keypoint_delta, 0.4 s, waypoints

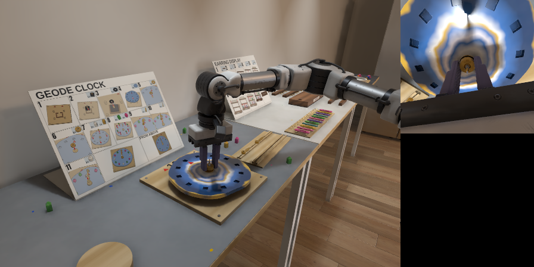R 31 364 647, 0 100 0, -90 0 -44, 24. Base. Camera 426, 1 38 92, 100 -1 0

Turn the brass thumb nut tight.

R500500501490499468510499534 B500500500
